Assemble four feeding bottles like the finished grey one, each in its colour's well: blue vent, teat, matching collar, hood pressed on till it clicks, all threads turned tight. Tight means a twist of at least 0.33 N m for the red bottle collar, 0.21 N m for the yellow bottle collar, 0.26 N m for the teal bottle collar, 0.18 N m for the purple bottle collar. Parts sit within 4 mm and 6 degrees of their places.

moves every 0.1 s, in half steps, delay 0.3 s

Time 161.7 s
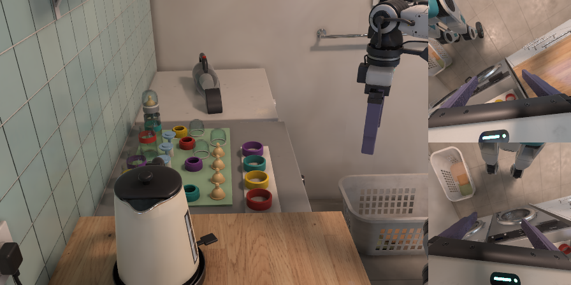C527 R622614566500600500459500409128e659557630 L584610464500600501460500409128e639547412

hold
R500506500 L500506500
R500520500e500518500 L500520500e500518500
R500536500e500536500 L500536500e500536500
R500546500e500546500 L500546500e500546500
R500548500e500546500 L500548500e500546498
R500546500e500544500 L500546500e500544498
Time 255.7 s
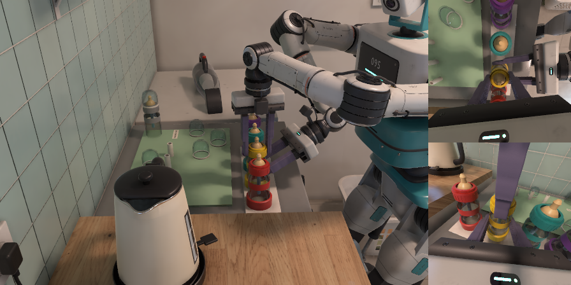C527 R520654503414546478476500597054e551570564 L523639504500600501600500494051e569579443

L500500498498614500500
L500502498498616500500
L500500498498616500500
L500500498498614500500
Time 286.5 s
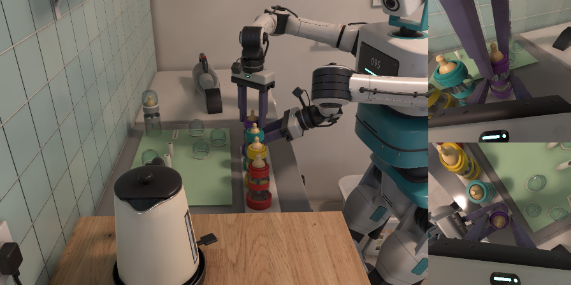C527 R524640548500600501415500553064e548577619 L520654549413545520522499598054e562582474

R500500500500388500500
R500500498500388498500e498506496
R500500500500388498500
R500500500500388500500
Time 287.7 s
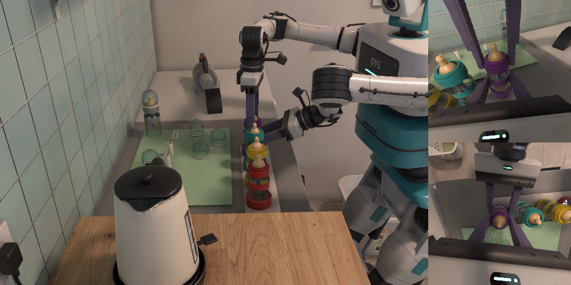C527 R524639548500600500475500403053e548582619 L520654549413545520522500597054e562582475

R500500500502576500500e502486500
R500500500500606500500
R500500502500614500500
R500500500502614500500
R500500500502614500500
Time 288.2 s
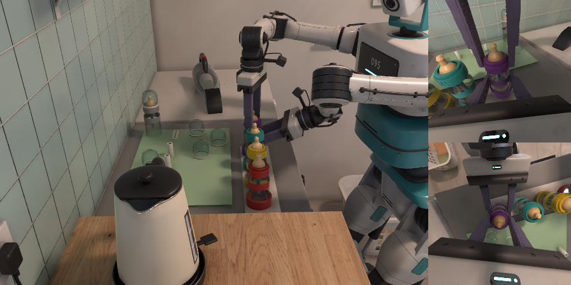C527 R524640548500600500441500419053e548580619 L520654549413545520522499597054e562582474

R500500500502616500500
R500500500502616502500e502488500
R500500500502614502500
R500500500502614500500
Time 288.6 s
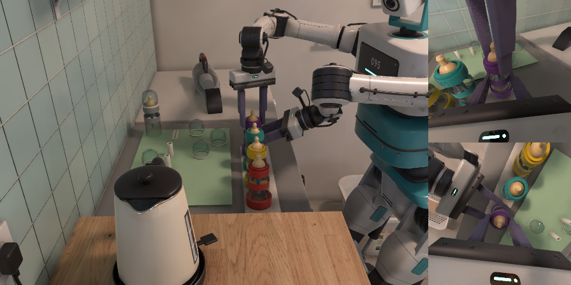C527 R524640548500600500400500493053e548579619 L520654549413546520522499598054e562582474

R500500502500616500500e504484502
R500500502500616500500
R500500500502614500500
R500500500502614500500
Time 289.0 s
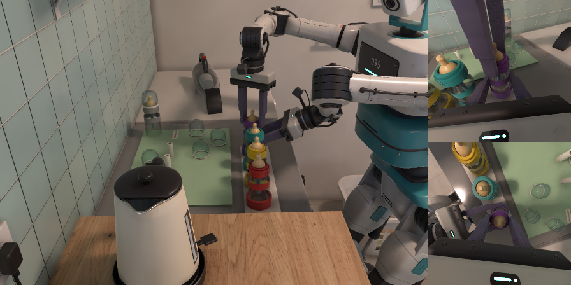C527 R524640548500600500430500572053e549576619 L520654549413546520522499598054e562582474

R500500500502616500500
R500500502502616500500
R500500502502610500500e504482496
R498500502502604500500
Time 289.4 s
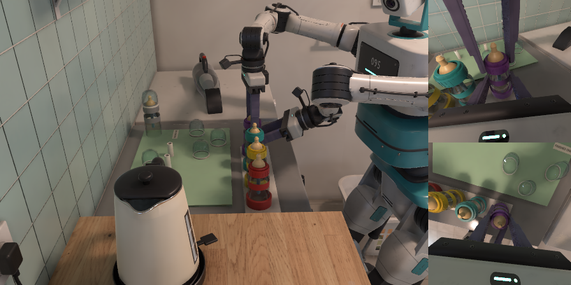C527 R524640548500600500510500599053e549574619 L520654549413546520522499597054e562582474

R500500502502592500500
R500500502502578500500
R500500502502562500500
R500500502502548500500
